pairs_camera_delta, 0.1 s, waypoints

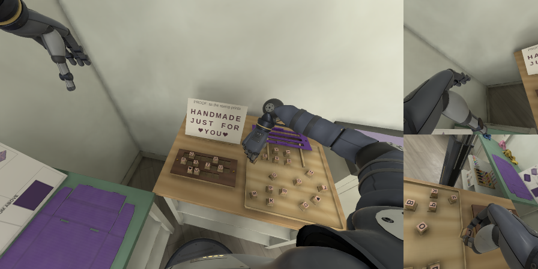R 226 101 669, 11 66 74, -69 59 -42, 4, tips 15 34 124, 16 61 125, 7 45 63, -10 41 57, -21 41 51. L -300 -151 375, 0 64 77, 21 75 -63, 96, tips 15 12 123, 21 -106 124, 4 -106 125, -13 -107 122, -28 -104 102. Base. Camera 665, 0 -64 -77

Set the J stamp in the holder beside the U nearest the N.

R: position x=-104 y=+22 z=-9 rotation rx=-0.9 ry=-11.4 rz=-23.9 grip=-4 thumb thumb_x=+2 thumb_y=+17 thumb_z=-6 index index_x=+2 index_y=-15 index_z=-5 middle middle_x=+0 middle_y=+0 middle_z=+0 ring ring_x=+0 ring_y=+0 ring_z=+0 little little_x=+0 little_y=+1 little_z=-1 | L: position x=-1 y=+0 z=+0 | base forward=+0 left=+0 turn_left=+0.0
